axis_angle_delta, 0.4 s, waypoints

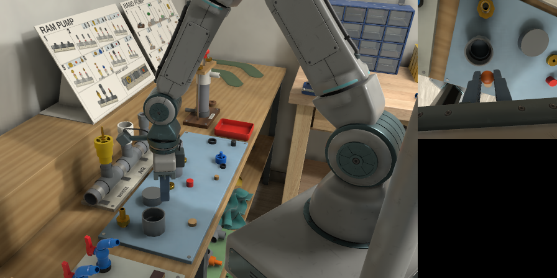R 411 189 890, 0 0 -100, 84 -54 0, 19. Base. Camera -204 589 1433, 67 -57 -48, -64 -77 4

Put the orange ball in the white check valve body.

position: 14.2 -2.7 4.9; rotation: -0.05 -0.02 -1.00 4.2; gripper: 0.0
base: 0.0 0.0 0.0
